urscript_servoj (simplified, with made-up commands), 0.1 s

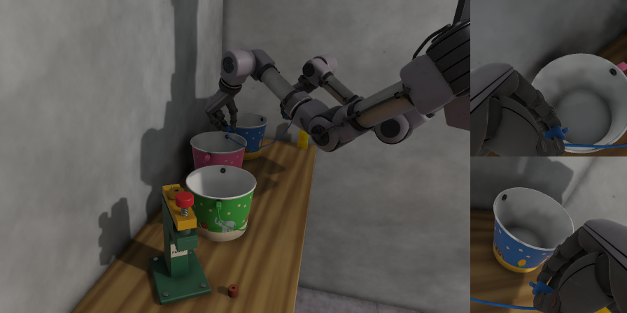R joints 34 -11 85 -11 -83 15, 643 -186 203, 0 15 -99, 98 -19 -3, 8, tips 15 34 124, 21 58 126, 5 58 125, -12 42 56, -28 40 51. L joints 45 -15 72 -10 -93 28, 656 120 230, -18 -30 -94, -92 -27 27, 8, tips 15 -32 125, 21 -55 126, 5 -56 125, -12 -43 56, -28 -40 51. Torso joints 536. Base. Camera -101 932 627, 61 -68 -41, -73 -68 4
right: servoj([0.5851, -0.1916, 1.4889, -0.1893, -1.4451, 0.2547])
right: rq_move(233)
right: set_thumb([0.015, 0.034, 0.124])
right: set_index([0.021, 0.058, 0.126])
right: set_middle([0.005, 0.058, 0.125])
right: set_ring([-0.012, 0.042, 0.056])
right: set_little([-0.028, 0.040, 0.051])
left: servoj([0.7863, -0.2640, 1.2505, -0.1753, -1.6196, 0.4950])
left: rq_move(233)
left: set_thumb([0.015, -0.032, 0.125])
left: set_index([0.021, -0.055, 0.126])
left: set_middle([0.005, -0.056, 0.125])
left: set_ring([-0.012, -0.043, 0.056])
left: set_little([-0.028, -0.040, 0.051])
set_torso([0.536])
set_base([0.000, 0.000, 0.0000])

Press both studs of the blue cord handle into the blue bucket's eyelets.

right: servoj([0.5852, -0.1921, 1.4883, -0.1922, -1.4460, 0.2536])
right: rq_move(255)
right: set_thumb([0.018, 0.056, 0.116])
right: set_index([0.020, 0.046, 0.121])
right: set_middle([0.005, 0.048, 0.120])
right: set_ring([-0.011, 0.041, 0.057])
right: set_little([-0.027, 0.040, 0.051])
left: servoj([0.7837, -0.2645, 1.2542, -0.1748, -1.6188, 0.4958])
left: rq_move(255)
left: set_thumb([0.018, -0.056, 0.116])
left: set_index([0.020, -0.043, 0.121])
left: set_middle([0.005, -0.045, 0.120])
left: set_little([-0.027, -0.040, 0.051])
set_base([0.042, 0.003, -0.0984])
